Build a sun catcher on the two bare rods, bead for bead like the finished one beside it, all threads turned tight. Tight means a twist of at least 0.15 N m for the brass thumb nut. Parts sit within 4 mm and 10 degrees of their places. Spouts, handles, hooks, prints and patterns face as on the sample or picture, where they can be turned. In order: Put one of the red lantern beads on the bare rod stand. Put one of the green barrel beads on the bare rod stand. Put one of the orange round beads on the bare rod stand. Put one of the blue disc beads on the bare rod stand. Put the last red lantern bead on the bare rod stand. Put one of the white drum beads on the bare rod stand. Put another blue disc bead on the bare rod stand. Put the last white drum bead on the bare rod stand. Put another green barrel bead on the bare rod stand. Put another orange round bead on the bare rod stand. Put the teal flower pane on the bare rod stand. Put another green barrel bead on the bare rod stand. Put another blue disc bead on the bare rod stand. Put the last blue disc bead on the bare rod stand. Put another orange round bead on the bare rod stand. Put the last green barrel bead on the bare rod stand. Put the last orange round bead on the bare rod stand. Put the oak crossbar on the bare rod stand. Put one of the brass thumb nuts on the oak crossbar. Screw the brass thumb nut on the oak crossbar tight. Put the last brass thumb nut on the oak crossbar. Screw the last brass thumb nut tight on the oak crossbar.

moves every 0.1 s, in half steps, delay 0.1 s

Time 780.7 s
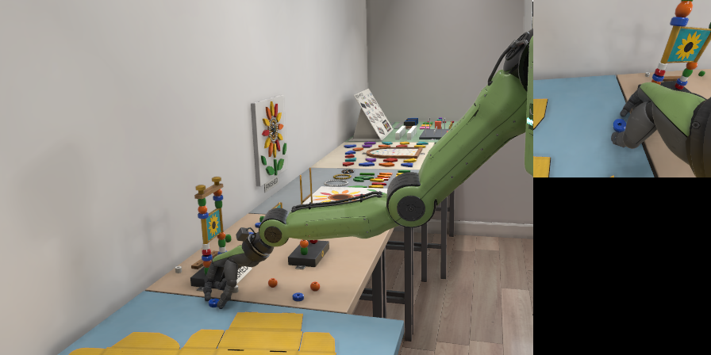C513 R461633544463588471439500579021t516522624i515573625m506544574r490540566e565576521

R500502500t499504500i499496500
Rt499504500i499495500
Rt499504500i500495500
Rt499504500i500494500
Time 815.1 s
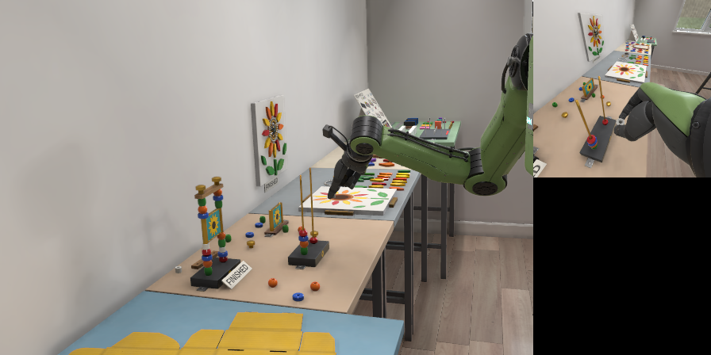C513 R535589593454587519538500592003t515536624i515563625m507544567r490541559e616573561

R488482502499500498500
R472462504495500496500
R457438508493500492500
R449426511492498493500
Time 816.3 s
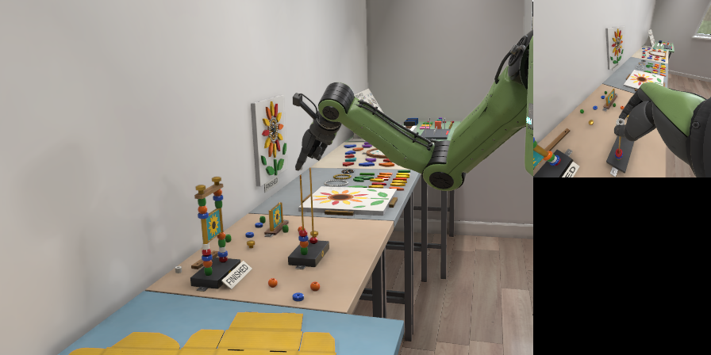C513 R515571598452587512525500597003t515536624i515563625m507544567r490541559e595569560

hold
hold
R500502500503498501500
R502504499504498503500
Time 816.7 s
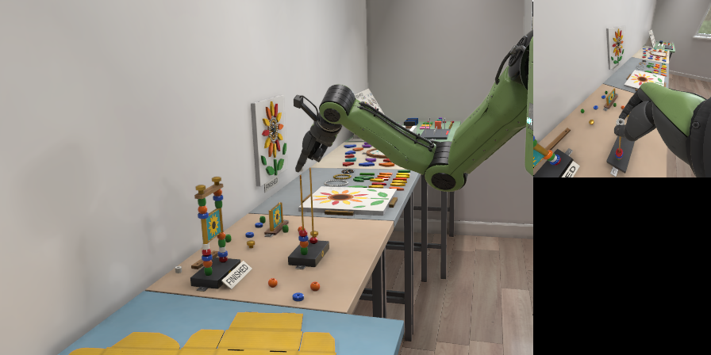C513 R515571598451587512524500597003t515536624i515563625m507544567r490541559e596569560

R503506501504498503500
R502508499502498503500
R500516500502498503500
R502528499501496502500
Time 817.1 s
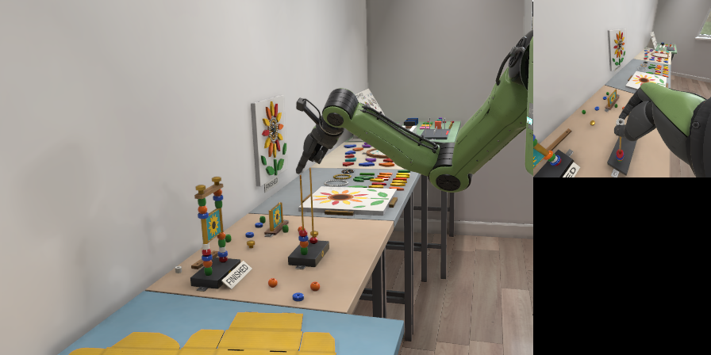C513 R516573598449585513523498597003t515536624i515563625m507544567r490541559e599570560

R500550500500494500500
R500574500500492500500
R500598500500488500500
R501610502500484500500
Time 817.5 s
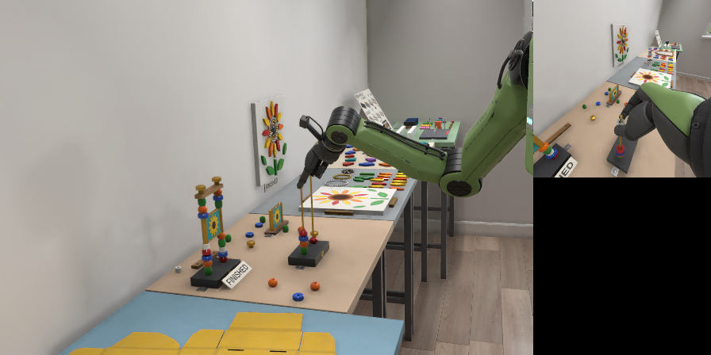C513 R516590598449585510516498599003t515536624i515564625m507544567r490541559e605574558

R500606500500482500500
R500594500500482500500t501504499r500500501
R500572500500486500500i501494499
R500550500500490500500t501503499i501496499
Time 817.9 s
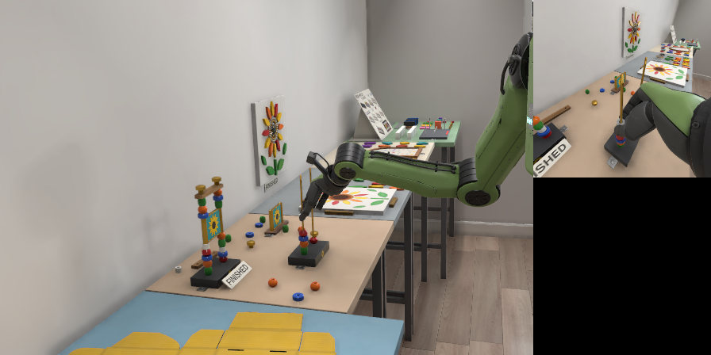C513 R516607598448585504506498600003t515536624i515564625m507544567r490541560e612578555

R500524500
hold
Ri500496499
hold
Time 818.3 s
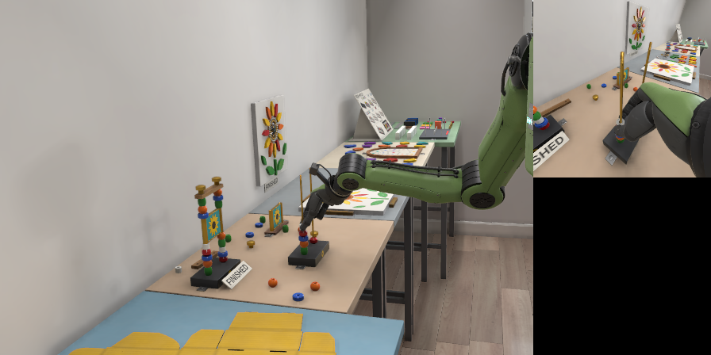C513 R516610598448585503503498600003t515536624i516563625m507544568r490541560e612579554

Ri500497499
Rt500501500i500499500
R502494499t500499500i500501500
R510480497502502499500t500498500i500502500
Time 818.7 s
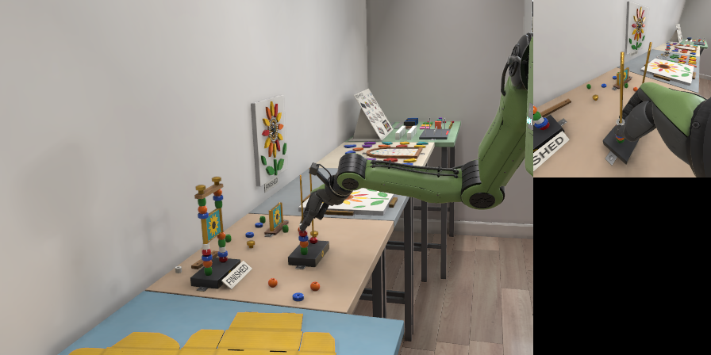C513 R516610598448585504504498600004t515535624i515564625m507544568r490541560e612579554

R522468490505502497500t500496500i500503500
R534470463505496493500t500495500i500504500
R539480434506488490500t500485500i500512500m500500502r500499503
R521498415503476489500t500485500i500511500m500499504r500499504
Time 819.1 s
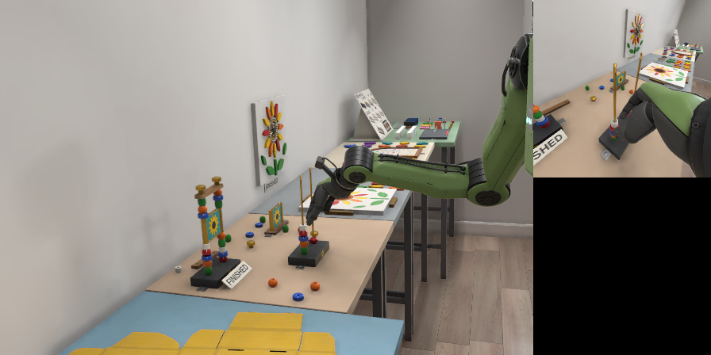C513 R522604591451587505500495600014t515528624i515570625m507544568r490541561e619578555

R495514409499470489500t500488500i500507500m500499505r500499504
R475526406497466490500m500500504
R469528408498466492500r500500502
R469528408498464492500
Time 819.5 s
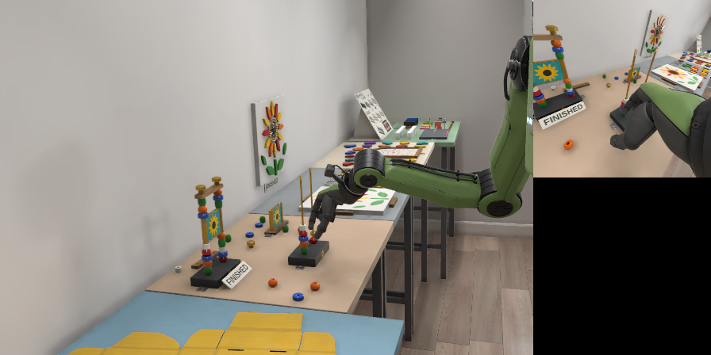C513 R520608573458590494478496597029t515516624i515577625m507544573r490540565e618584546

R469528408498464492500
R470532409499466494500
R469536412499466494500m500500501
R474540425499470494500
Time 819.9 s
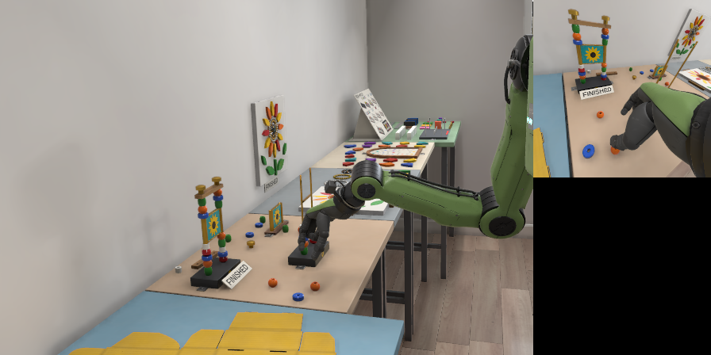C513 R513615552466592482452499588030t515516624i515577625m507544574r490540566e614591533

R478544441498478497500
R489542465499486498500
R496536484500492500500
R500520496
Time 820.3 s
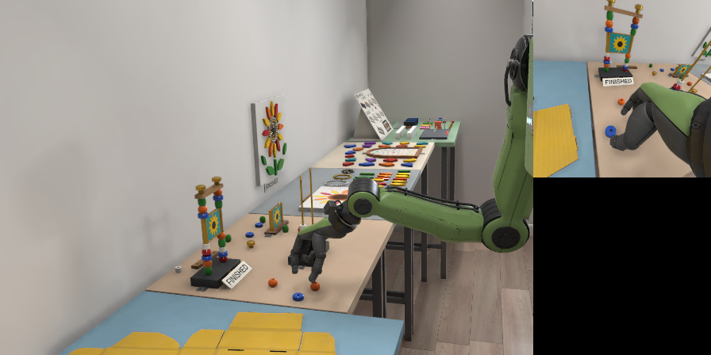C513 R512623546469593479444500583030t515516624i515577625m507544574r490540566e613593525

hold
hold
R490508494500498500500t500504500i500496500
R482520492500496500500i500497500m500500499
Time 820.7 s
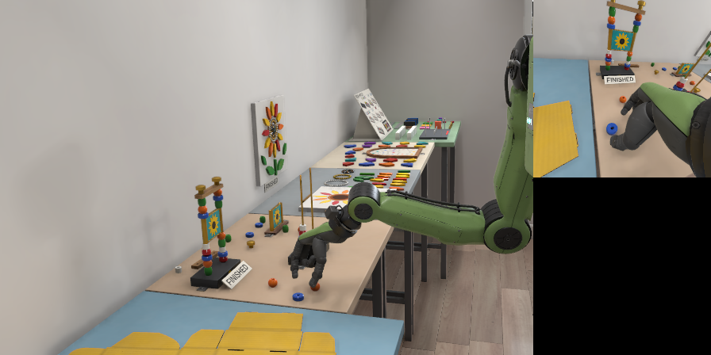C513 R511624546469593479443500582029t515517624i515577625m507544574r490540566e613594525

R482530492500494500500t500508499i500493499m500500497r500500497
R488534495t500501500i500499500m499500500r501500500
R495534498500496500500t500504500i500495500m499500500r500500499
R497532499t500498500i500502500m500500502r500500502
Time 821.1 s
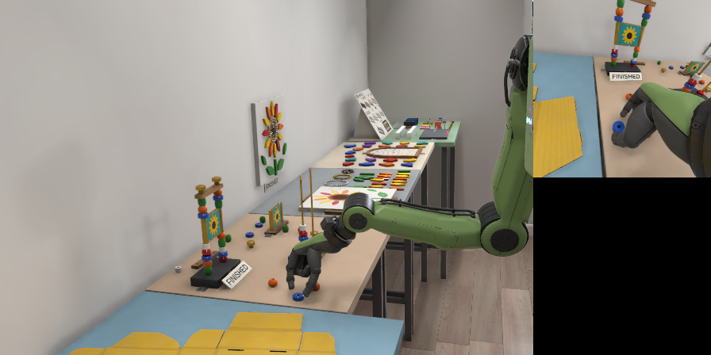C513 R508631544470593478440500580020t515522624i515571625m506544573r490540565e610594523

R500520500t500499500i500501500
Rr500500501
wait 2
Rt500503500i500496500
R501502502
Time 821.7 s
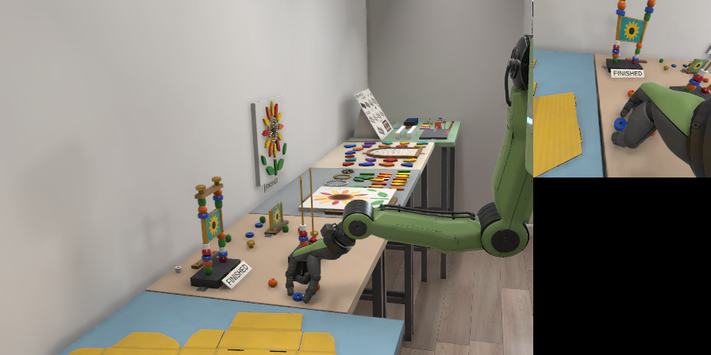C513 R508633544470593477440500580020t515522624i515572625m506544574r490540566e610594522

hold
R501502502t500504500i500496500
Ri500496500
hold
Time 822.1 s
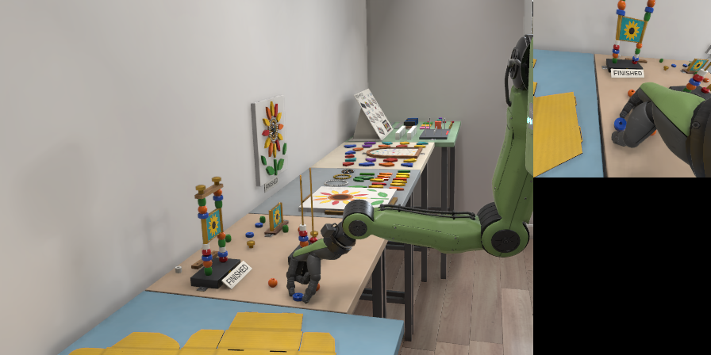C513 R508633544470593477440500580017t516524624i516568625m506544574r490540566e611594522

Rt499504500i499496500
Rt499504500i499496500
Rt499505500i500496500
Rt499506500i500495500
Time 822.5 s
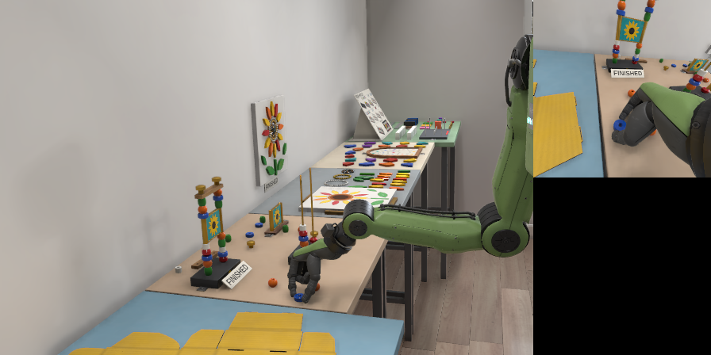C513 R508632544470593477440500580013t516525625i515563626m506544574r490540566e611594522

Rt499503499i500498499
Rt500508498i501494498m500500498r500500498
Rt500510497i501492497m500500497r500500497
Ri501493498m500500497r500500497
R501500502m500500497r500500497
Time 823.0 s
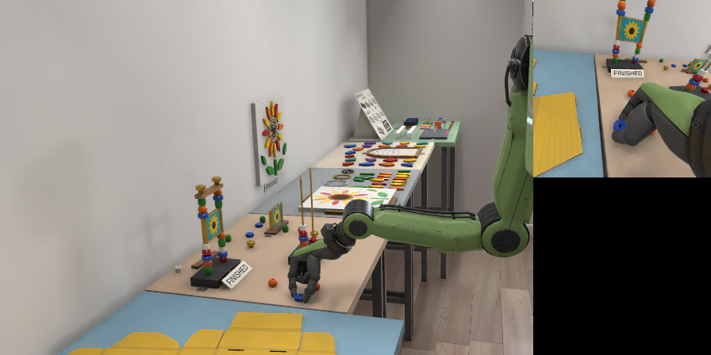C513 R508633544470593477440500580012t516526624i515562625m507544572r490540563e611594522

R501484502m500500497r500500497
R500464504500502500500t500508499i501494499m500500497r500500497
R503436514500508500500t500505499i500496499m500500497r500500497
R509418527499514498500t501504499m500500497r500501498
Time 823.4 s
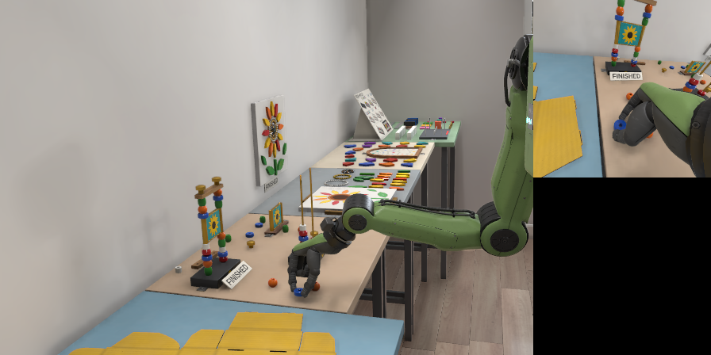C513 R509624546469593479443500582012t515527624i515563625m507544568r490540559e610594524

R514412549501522497500r500501500
R521416566501528497500i501496499m499500500
R526420579503534496500
R528424583503536496500
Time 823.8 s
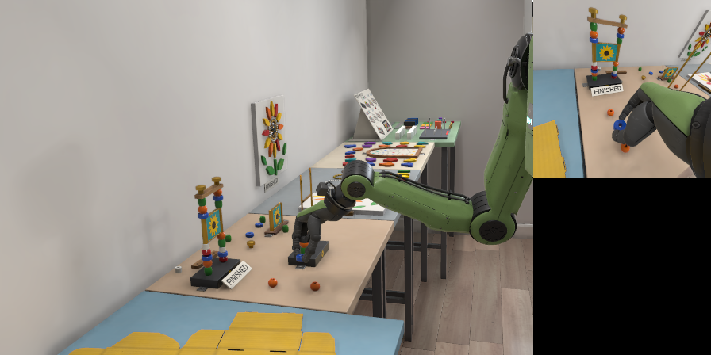C513 R512609558468593485459500591012t516526624i516563625m506544567r490541560e608589535

R529428585504538495500t500506499i500495499
R531430584504538495500t500507499i500494499m501500499
R531430584505540497500t501508499i501493498r500501499
R531430584505540497500t501508498i501492497m500500498r500501498
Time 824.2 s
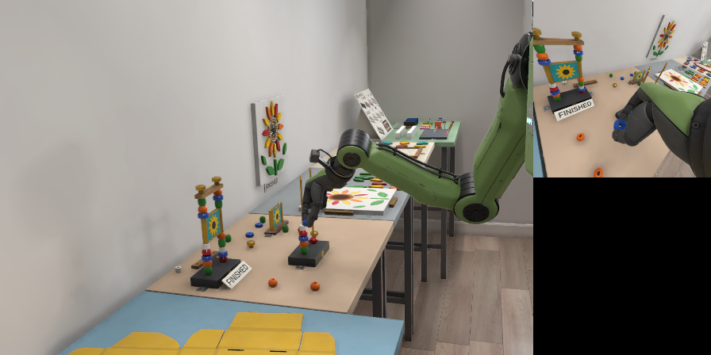C513 R518594575467594497485498599012t516527624i515563626m507544566r490541559e605582548

R529430585505540497500i501491497m500500497
R526430586505538497500i501493498r500501498
R522430588504538500500t500505499i500496499m500500499r500500499
R517430591504538503500t500504499i500497499m500500502r500500501
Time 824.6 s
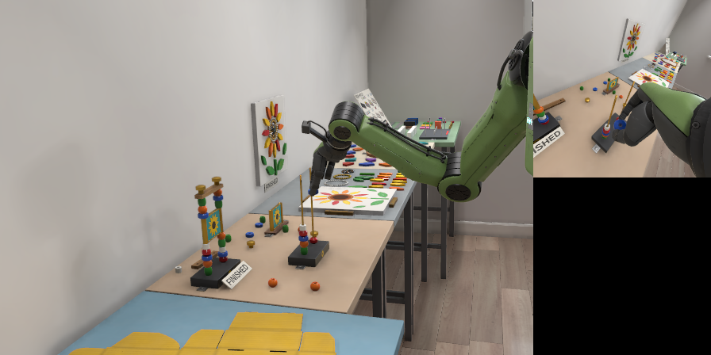C513 R523578595469595510516495599012t516527624i515563625m507544564r490543557e600572559

R511436593500536504500m500500503r500499502
R506444596498534505500m500500503r500499502
R501462591498532508500r500499502
R499484579496526509500
